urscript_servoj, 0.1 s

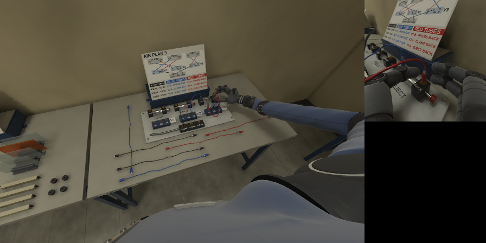R joints 29 66 -64 82 13 28 152, 843 -485 78, 76 63 -18, 64 -76 4, 25, tips 0 -24 159, 15 23 160, -15 23 160. Torso joints 886. Base. Head -16 53. Camera 127 -31 831, 57 -16 -80, -28 -96 0
servoj([0.5067, 1.1471, -1.1169, 1.4380, 0.2248, 0.4958, 2.6459])
rq_move(214)
set_thumb([0.000, -0.024, 0.159])
set_index([0.015, 0.023, 0.160])
set_middle([-0.015, 0.023, 0.160])
set_torso([0.886])
set_base([0.000, 0.000, 0.0000])
set_head([-0.2871, 0.9290])

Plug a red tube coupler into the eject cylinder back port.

servoj([0.4743, 1.2084, -1.0966, 1.4910, 0.2426, 0.5007, 2.6663])
set_middle([-0.015, 0.024, 0.160])
set_base([0.000, 0.000, 0.0005])
set_head([-0.2856, 0.9293])
